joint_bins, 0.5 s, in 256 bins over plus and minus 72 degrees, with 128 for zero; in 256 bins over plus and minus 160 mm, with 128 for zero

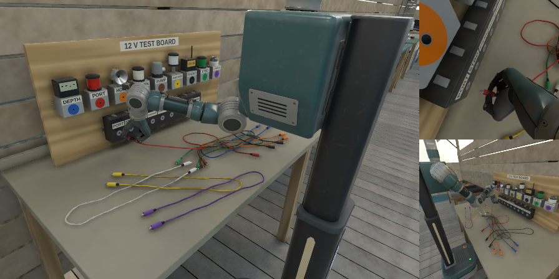R joints 38 -1 -39 72 3 -91 141, 632 37 63, 43 46 -78, -1 -86 -51, 1, tips 16 35 106, 19 56 108, 6 45 62, -10 44 55, -22 42 50. Torso joints 757. Base. Camera -170 574 557, 53 -71 -46, -78 -62 5

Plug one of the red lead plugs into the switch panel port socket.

139 125 122 111 135 130 138 0 128 128 128 128 128 128 128 128 128 128 128 128 128 128 128 127 128 128 128
